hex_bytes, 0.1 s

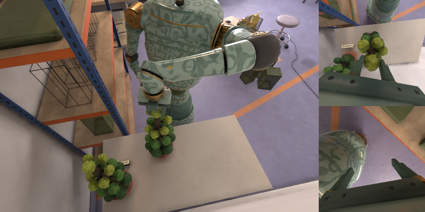R -169 1216 897, 1 100 0, -87 1 50, 110. L -39 542 334, 0 100 1, 99 0 -15, 42. Base. Camera 1715, -4 83 55, 100 5 0

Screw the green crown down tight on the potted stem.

8008008008008008000008028068007F9803A7FAAF800800800
